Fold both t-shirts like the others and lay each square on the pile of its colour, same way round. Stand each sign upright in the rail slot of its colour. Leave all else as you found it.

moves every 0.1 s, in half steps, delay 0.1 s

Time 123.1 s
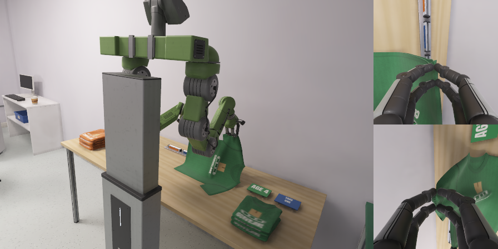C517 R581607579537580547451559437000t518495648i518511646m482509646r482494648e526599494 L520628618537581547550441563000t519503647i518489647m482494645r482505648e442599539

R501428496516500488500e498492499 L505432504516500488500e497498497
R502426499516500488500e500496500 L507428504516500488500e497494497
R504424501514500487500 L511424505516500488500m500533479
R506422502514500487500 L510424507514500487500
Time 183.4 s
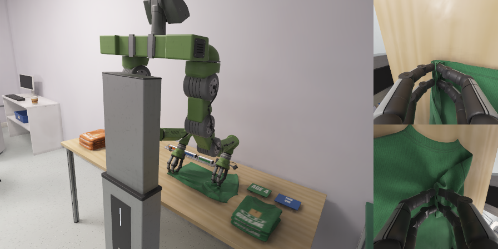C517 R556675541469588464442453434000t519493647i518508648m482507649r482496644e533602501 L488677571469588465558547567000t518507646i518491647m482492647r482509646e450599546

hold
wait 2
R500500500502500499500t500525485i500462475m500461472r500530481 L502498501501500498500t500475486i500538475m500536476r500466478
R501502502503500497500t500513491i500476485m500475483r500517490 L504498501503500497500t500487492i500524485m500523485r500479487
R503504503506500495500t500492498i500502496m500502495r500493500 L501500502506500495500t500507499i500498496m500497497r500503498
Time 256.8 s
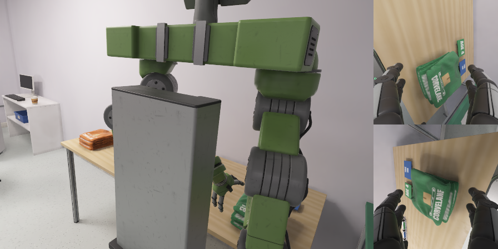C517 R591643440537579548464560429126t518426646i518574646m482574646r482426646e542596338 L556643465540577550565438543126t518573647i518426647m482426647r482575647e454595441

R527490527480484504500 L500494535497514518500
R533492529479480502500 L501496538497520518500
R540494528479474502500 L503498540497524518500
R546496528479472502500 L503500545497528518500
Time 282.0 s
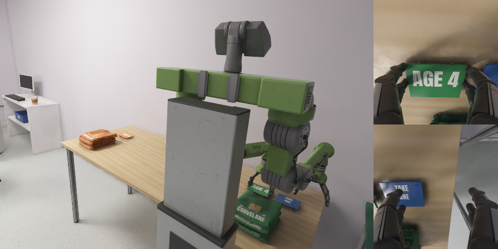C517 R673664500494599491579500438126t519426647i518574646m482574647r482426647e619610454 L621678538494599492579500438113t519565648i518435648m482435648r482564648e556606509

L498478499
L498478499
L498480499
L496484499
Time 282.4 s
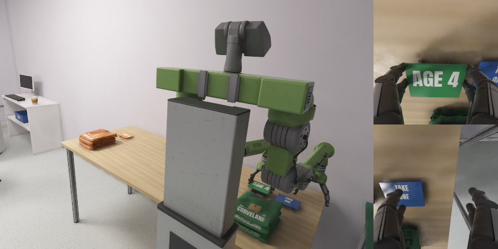C517 R673664500494599491579500438126t519426647i518574646m482574647r482426647e619610454 L621674538494599492579500438113t519565648i518435648m482435648r482564648e556604509

L498488501
hold
hold
hold
L495490503503500497500
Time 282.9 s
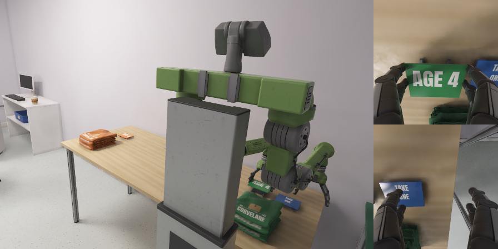C517 R673664500494599491579500438126t519426647i518574646m482574647r482426647e619610454 L621672538494599492579500438113t519565648i518435648m482435648r482564648e556604509

L491482508506500493500
L489476509509500492500
L486474511511500493500
R496498501 L488472513511500493500
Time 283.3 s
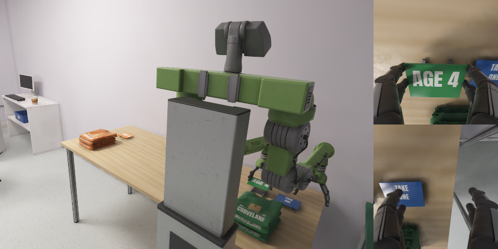C517 R673664500494599491579500438126t519426647i518574646m482574647r482426647e619610454 L620669540497600496579499438113t519565648i518435648m482435648r482564648e553605507

L490470514511500491500
L490470514514500489500
R496498501 L490470514515500490500
L490468514514500489500
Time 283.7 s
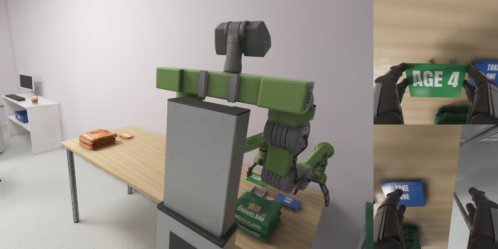C517 R673664500494599491579500438126t519426647i518574646m482574647r482426647e619610454 L619663543504600505579499438113t519565648i518435648m482435648r482564648e547606505

R494498500 L492468514516500488500
R493500502 L491472516521500485500
R493500504 L493472517524500482500
R493498504 L493472517525500480500
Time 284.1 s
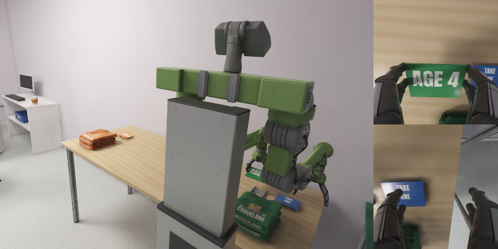C517 R672664500494599491579500438126t519426647i518574646m482574647r482426647e619610454 L617657547513598517579500438113t519565648i518435648m482435648r482564648e541609501

R490498505 L493472517527500479500
R488500507 L495472517530500477500
R486502506 L497472518530500477500
R486502506 L499474516528500477500
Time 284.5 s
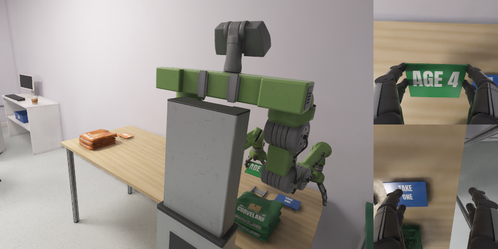C517 R670665502494599491579500438126t519426647i518574646m482574647r482426647e618611455 L617651551528589536579500438113t519565648i518435648m482435648r482564648e532614496

R485502508 L499476516530500477500
R485502510 L499480516530500477500
R482502511 L500482515530500477500
R480502511 L500484513528500477500
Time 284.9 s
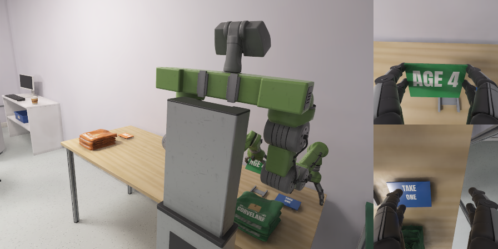C517 R668665504494599491579500438126t519426647i518574646m482574647r482426647e617611455 L618645555541574553579500438113t519565648i518435648m482435648r482564648e524619492

R480502511 L502486513527500479500
R478502512 L502488513527500481500
R478504512 L503490511525500480500
R480504513 L503490511523500480500
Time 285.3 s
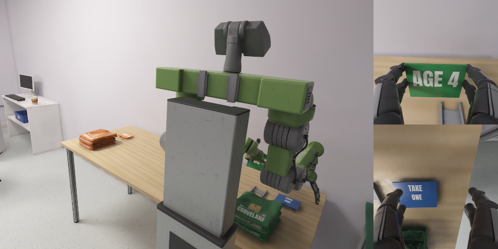C517 R664666506494599491579499438126t519426647i518574646m482574647r482426647e615612456 L619642559551556566579500438113t519565648i518435648m482435648r482564648e517624488

R480502513 L503492511522500482500
R477502514 L503492509522500483500
R478504512 L503494509522500483500
R480504513 L503494509522500483500
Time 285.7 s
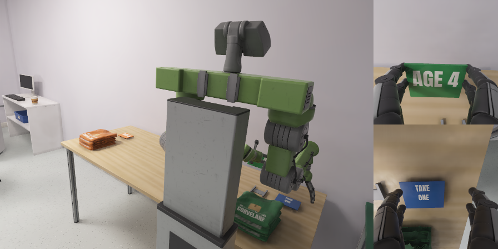C517 R659667509494599491579499438126t519426647i518574646m482574647r482426647e613613456 L620640562557537573579500438113t519565648i518435648m482435648r482564648e513627487

R480504513 L502494507519500485500
R480502511 L502496507517500486500
R482502511 L502498507516500488500
R483502509 L503498505514500489500
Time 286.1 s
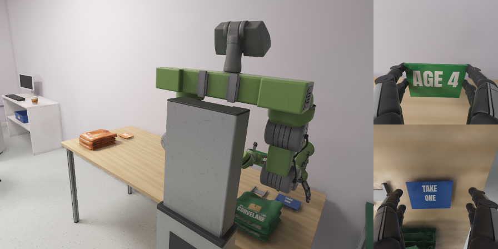C517 R655668512494599491579499438126t519426647i518574646m482574647r482426647e612614457 L621639564560521577579500438113t519565648i518435648m482435648r482564648e512630486

R485502508 L503498503511500491500
R491500503 L501498502508500494500
hold
hold
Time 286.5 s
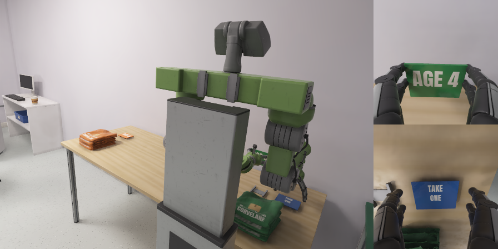C517 R653669514494599491579499438126t519426647i518574646m482574647r482426647e611614458 L622638565561511578579500438113t519565648i518435648m482435648r482564648e512632486

R498498499
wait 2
R500498500
L501498498
hold
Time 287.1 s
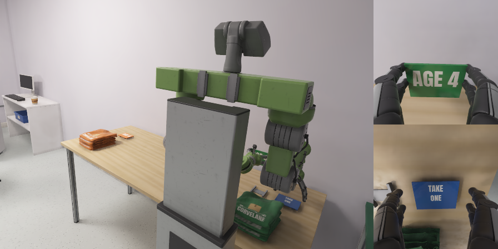C517 R653669514494599491579500438126t519426647i518574646m482574647r482426647e611614458 L622638565561510578579500438113t519565648i518435648m482435648r482564648e512632486

R498500499
hold
hold
R499504498
R499512498
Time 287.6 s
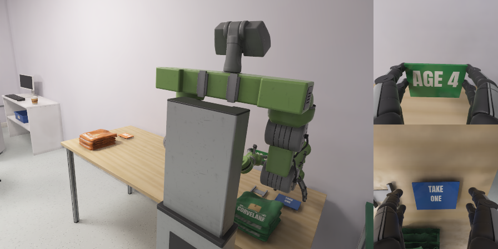C517 R653669514494599491579500438126t519426647i518574646m482574647r482426647e611614458 L622638565561510578579500438113t519565648i518435648m482435648r482564648e512632486

R499518498
R498522499
R498522499
R499524498
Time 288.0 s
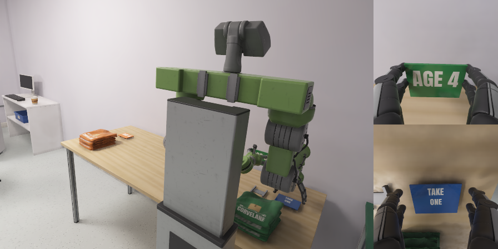C517 R653673514494599491579500438126t519426647i518574646m482574647r482426647e611615458 L622638565561510578579500438113t519565648i518435648m482435648r482564648e512632486

R499522498
R498522499
R498518499
R499514498
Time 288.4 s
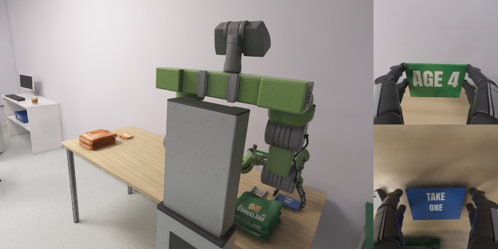C517 R653678514494599491579500438126t519426647i518574646m482574647r482426647e611617458 L622638565561510578579500438113t519565648i518435648m482435648r482564648e512632486

R499508498
hold
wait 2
R497498497t500506500i500494500m500494500r500506500
R497496497t500511500i500488500m500489500r500512500
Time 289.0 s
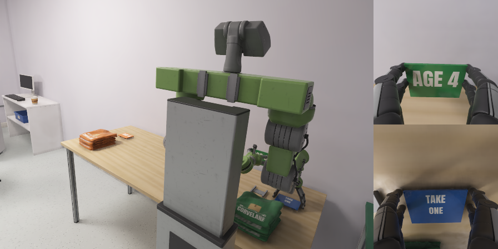C517 R653680514494599491579500438126t519426647i518574646m482574647r482426647e611618458 L622638565561510578579500438113t519565648i518435648m482435648r482564648e512632486

R497496497t500506501i500494502m500495502r500505502
Rt500511503i500482504m500482504r500518504
Rt500521504i500465504m500466504r500534504
Rt500529503i500454501m500455501r500545501
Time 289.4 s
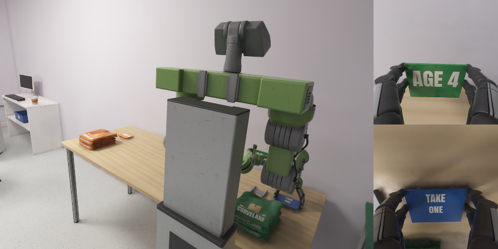C517 R652680514494599491579500438115t519434648i518565648m482566649r482434648e610618457 L622638565561510578579500438113t519565648i518435648m482435648r482564648e512632486

Rt500529502
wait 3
R498494499
R498488499
R498482499
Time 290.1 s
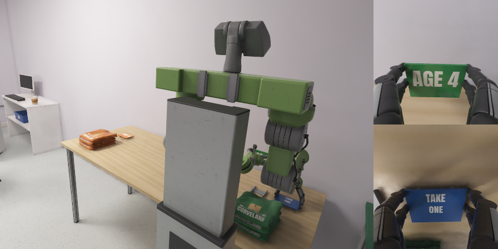C517 R652679514494599491579500438113t519435648i518565648m482565649r482435648e610618457 L622638565561510578579500438113t519565648i518435648m482435648r482564648e512632486

R499478498
R499476498
R498478499
R500480500
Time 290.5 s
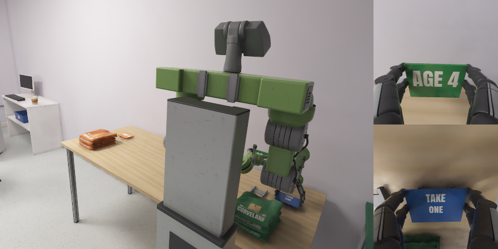C517 R652675514494599492579500438113t519435648i518565648m482565649r482435648e610617457 L622638565561510578579500438113t519565648i518435648m482435648r482564648e512632486

R498484499
R499490498
hold
hold
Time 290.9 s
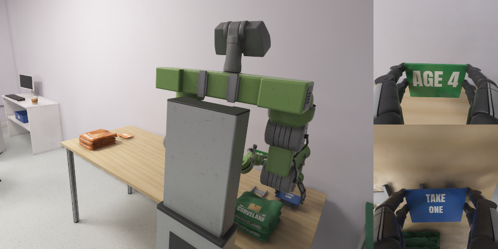C517 R652672514494599492579500438113t519435648i518565648m482565649r482435648e610616457 L622638565561510578579500438113t519565648i518435648m482435648r482564648e512632486

R498498499
hold
R504492495502500501500 L502498494
R509484490502500499500 L507500492
R514476487503500497500 L512500487
R519474487503500497500 L517500486
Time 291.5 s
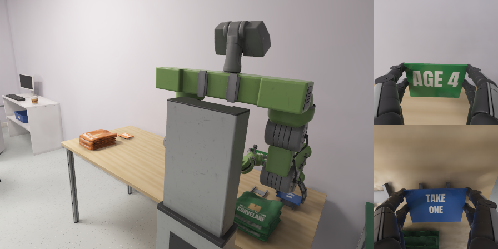C517 R653671513494600492579500438113t519435648i518565648m482565649r482435648e610615457 L623638564561510578579500438113t519565648i518435648m482435648r482564648e513632486

R520472483505500497500 L517500486
R520470483505500497500 L517500484
R520468481504500495500 L518502482
R520470483504500495500 L517502484501500498500
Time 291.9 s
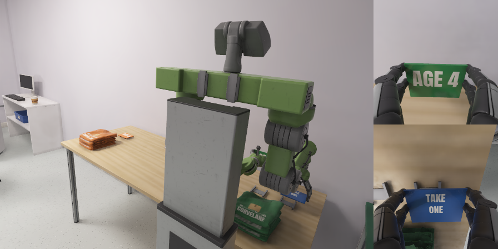C517 R658665510496600496579500438113t519435648i518565648m482565649r482435648e611614454 L627639561561510578579500438113t519565648i518435648m482435648r482564648e515632487

R519470485503500497500 L517500484
R519472485503500497500 L517500486
R515476486503500497500 L514500487
R512482489 L509502490
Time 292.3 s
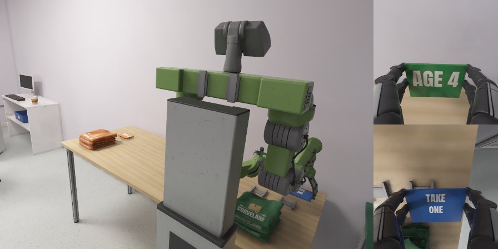C517 R662659507499600499579500438113t519435648i518565648m482565649r482435648e612613452 L631639558561509578579500439113t519565648i518435648m482435648r482564648e518632487

R506488493 L504500495
R501494498500500500500 L501498498
hold
hold
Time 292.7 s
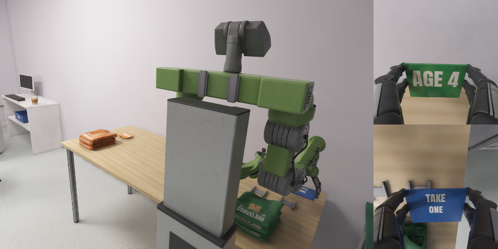C517 R664657506500600500579500438113t519435648i518565648m482565649r482435648e612612452 L633639557561510578579500438113t519565648i518435648m482435648r482564648e520632488

hold
B500504500
B500512500
B500522500
B500531500
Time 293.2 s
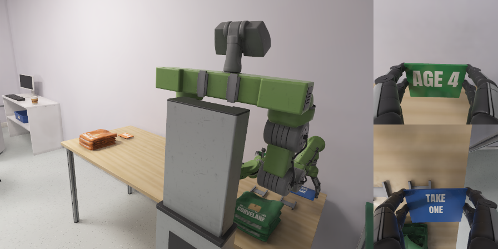C517 R664657506499600500579500438113t519435648i518565648m482565649r482435648e611612453 L632639558561510578579500438113t519565648i518435648m482435648r482564648e518632489

B500539500
B500546500
B500552500
B499558500
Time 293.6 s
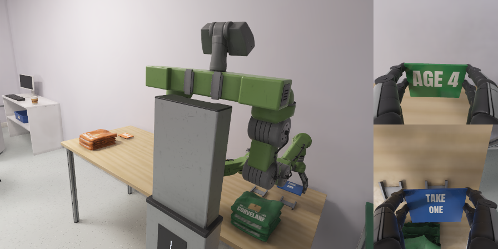C517 R650657517500600500579500438113t519435648i518565648m482565649r482435648e598612463 L619639568561510578579500438113t519565648i518435648m482435648r482564648e505632498

B499562500
B500566500
B500568500
B500569500
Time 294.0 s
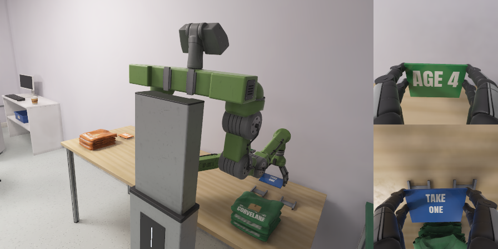C517 R630657532500600500579500438113t519435648i518565648m482565649r482435648e578612478 L598639583561509578579500438113t519565648i518435648m482435648r482564648e485632514

B500569500
B500568500
B499565500
B499561500
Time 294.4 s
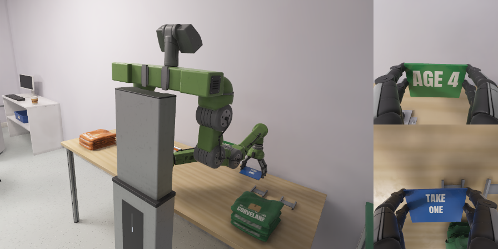C517 R607657550500600499579500438113t519435648i518565648m482565649r482435648e555612496 L575639602561510578579500438113t519565648i518435648m482435648r482564648e462632532

B500556500
B500550500
B500543500
B500535500
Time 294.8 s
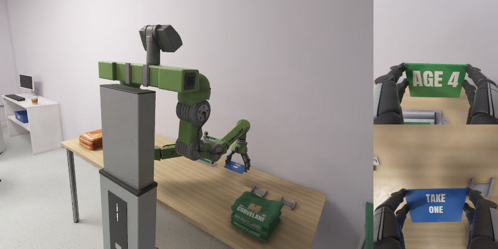C517 R587657565500600499579500438113t519435648i518565648m482565649r482435648e535612511 L555639617561509578579499438113t519565648i518435648m482435648r482564648e443632547

B500527500
R502500494502500501500 B499519500
L502498494502500501500 B500510500
hold
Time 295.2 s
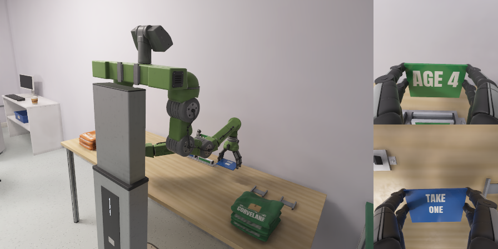C517 R577657573500600500579500438113t519435648i518565648m482565649r482435648e526612518 L546639624561510578579499438113t519565648i518435648m482435648r482564648e433632554

hold
hold
hold
hold
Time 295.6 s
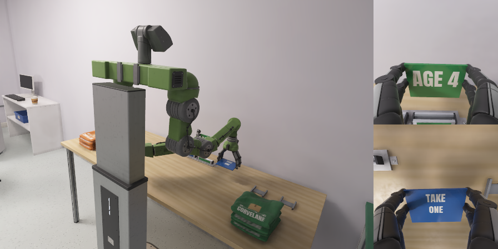C517 R578657573500600500579500438113t519435648i518565648m482565649r482435648e525612519 L546639624561509578579500438113t519565648i518435648m482435648r482564648e433632555

L496500501
L496508499
L499516498
L501526496
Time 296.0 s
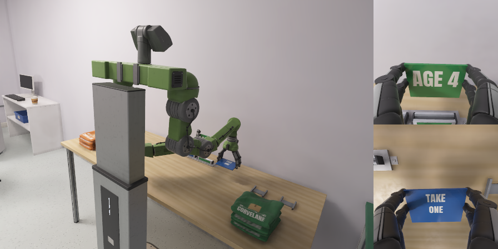C517 R577657573500600500579500438113t519435648i518565648m482565649r482435648e525612519 L545640625561509578579500438113t519565648i518435648m482435648r482564648e433633555

L501530496
L499534496
L499534496
L499534496
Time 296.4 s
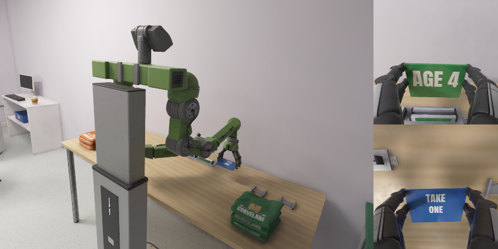C517 R577657573500600500579500438113t519435648i518565648m482565649r482435648e525612519 L546646624561509578579500438113t519565648i518435648m482435648r482564648e433634555

L499532498
Rt500529502i500457500m500458500r500544500 L499528498
L499522498
L499512498
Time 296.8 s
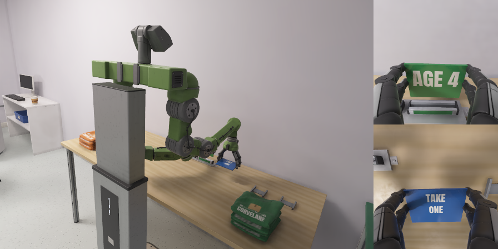C517 R577657573500600500579500438113t519435648i518565648m482565648r482435648e525612519 L546654623561509578579500438113t519565648i518435648m482435648r482564648e434634555

hold
hold
L496504501
L493508502
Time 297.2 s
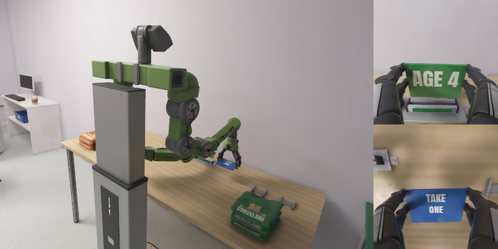C517 R577657573500600500579500438113t519436648i518565648m482565648r482436648e525612519 L546655623561509578579500438113t519565648i518435648m482435648r482564648e434635555

L493510502
L494512500
L496514501
L496514501
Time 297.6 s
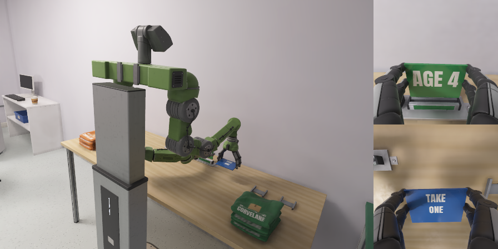C517 R577657573500600500579500438113t519436648i518565648m482565648r482436648e525612519 L545658624561509578579500438113t519565648i518435648m482435648r482564648e434635555

L496514499
L498512499
L498506499
hold
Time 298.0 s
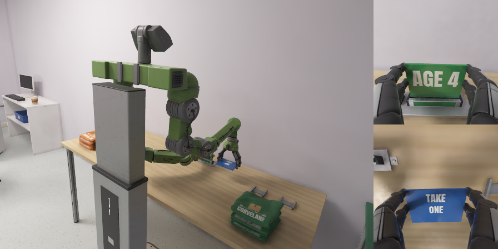C517 R577657573500600500579500438113t519436648i518565648m482565648r482436648e525612519 L545661624561509578579500438113t519565648i518435648m482435648r482564648e434635555

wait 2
L498500499t500471502r500458501
hold
L498502499
L498504499
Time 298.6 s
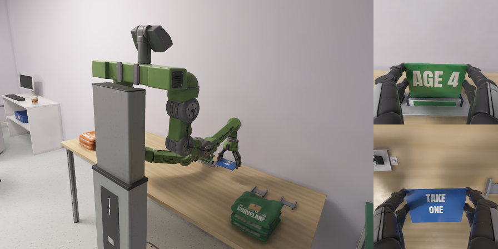C517 R577657573500600500579500438113t519436648i518565648m482565648r482436648e525612519 L545661624561509578579500438113t519565648i518435648m482435648r482564648e435635555

L498506499
L498506499
L498506499
L498506499
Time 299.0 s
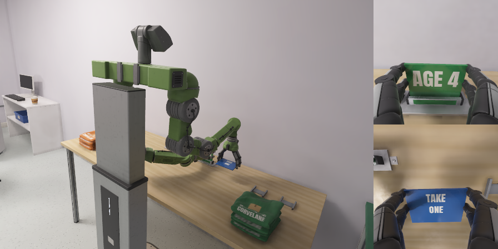C517 R577657573500600500579500438113t519436648i518565648m482565648r482436648e525612519 L545663624561509578579500438113t519565648i518435648m482435648r482564648e435635556

L498508499
L498508499
L496508499
L497508497
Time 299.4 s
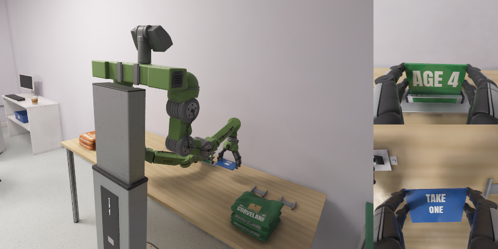C517 R577657573500600500579500438113t519436648i518565648m482565648r482436648e525612519 L545665624561509578579500438113t519565648i518435648m482435648r482564648e436636556

L499508498
L498506499
hold
hold
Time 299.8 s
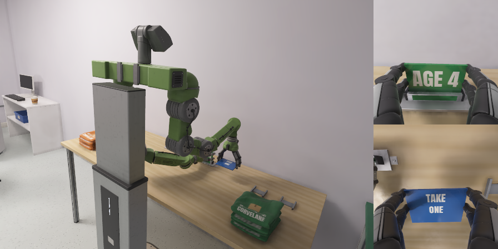C517 R577657573500600500579500438113t519436648i518565648m482565648r482436648e525612519 L545666624561509578579500438113t519565648i518435648m482435648r482564648e436636556

Lt499478503i500533503m500533503r500468503
L498500499t500493501i500511502m500511502r500489502
Lt500501500i500499500m500499500r500501500
Lt500501500i500499500m500499500r500501500
L498498499t500501501i500499501m500499501r500501501
Rm500456501 L496498499t500501501i500499501m500498501r500502501
L493496494t500505500i500497500m500497500r500503500
